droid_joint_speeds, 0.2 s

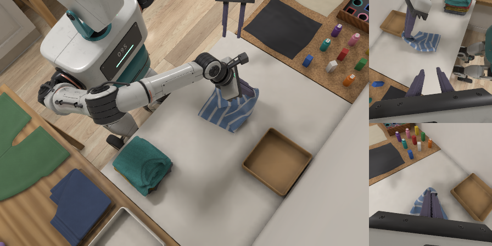R joints 125 -2 -119 77 -68 44 37, 569 131 126, 45 35 -82, 60 -80 -1, 2. L joints 112 78 -85 110 -61 89 -29, 408 285 171, 18 -44 -88, -93 -38 0, 40. Torso joints 218. Base. Camera 692 -330 1065, -26 25 -93, 85 52 -10

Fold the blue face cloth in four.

[-0.32, -0.27, -0.12, -0.41, -0.12, -0.14, -0.03, 0.98, 0.00, 0.00, 0.00, 0.00, 0.00, 0.00, 0.00, 0.69, 0.000, 0.000, 0.000, 0.00]
